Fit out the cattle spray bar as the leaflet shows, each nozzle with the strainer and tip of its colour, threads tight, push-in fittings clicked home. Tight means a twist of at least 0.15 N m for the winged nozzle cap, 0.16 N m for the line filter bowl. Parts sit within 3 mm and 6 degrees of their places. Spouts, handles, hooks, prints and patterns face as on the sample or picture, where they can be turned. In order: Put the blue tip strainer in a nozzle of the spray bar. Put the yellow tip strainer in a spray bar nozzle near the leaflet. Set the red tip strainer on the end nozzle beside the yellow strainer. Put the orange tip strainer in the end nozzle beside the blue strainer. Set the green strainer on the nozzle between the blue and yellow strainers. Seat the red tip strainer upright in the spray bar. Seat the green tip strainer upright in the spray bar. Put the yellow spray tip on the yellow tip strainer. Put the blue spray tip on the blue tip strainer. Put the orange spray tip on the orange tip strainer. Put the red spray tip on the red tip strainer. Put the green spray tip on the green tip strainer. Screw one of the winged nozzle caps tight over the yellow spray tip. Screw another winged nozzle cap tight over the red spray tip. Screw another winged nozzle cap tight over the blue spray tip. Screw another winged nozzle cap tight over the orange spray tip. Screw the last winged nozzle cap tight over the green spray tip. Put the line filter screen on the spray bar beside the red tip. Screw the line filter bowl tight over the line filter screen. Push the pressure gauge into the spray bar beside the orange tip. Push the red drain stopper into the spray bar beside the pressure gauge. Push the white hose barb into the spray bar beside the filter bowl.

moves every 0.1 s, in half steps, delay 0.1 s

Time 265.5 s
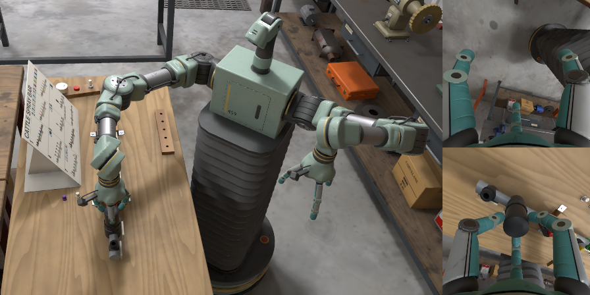C545 R451784452500600500480500598045t500470647i527516647m474515647e446722523 L594736448500600500411500546142t500582647i571459647m429459647e658693471

Rt500502499i499499500m501500500
Rt500507497i492495497m507496497
Rt500512495i486491494m514491494
Rt500516494i482489492m518488491
Rt500514495i485491494m516490493
Rt500516494i483491493m517489492
Rt500511496i489494496m512492495
hold
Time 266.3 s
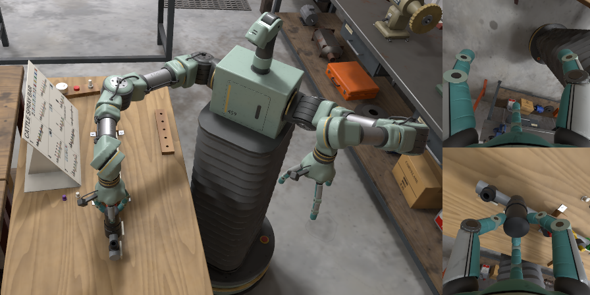C545 R451784452500600500480500598039t500472647i525514646m477513646e446722523 L594736448500600500411500546142t500582647i571459647m429459647e658693471

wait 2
R499496504500540500500
R499496504500580500500
R499496504500610500500
R499496504500616500500
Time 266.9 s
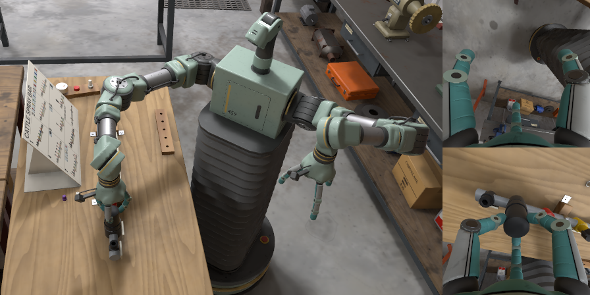C545 R451784452500600500508500600039t500472647i525514646m477514646e446723523 L594736448500600500411500546142t500582647i571459647m429459647e658693471

R499496506500618500500
R499496506500618500500t500512495i488494495m512491494e503520493
R499496506500618500500t500513495i486493494m514489493
R499496506500618500500t500515494i485492494m516489492
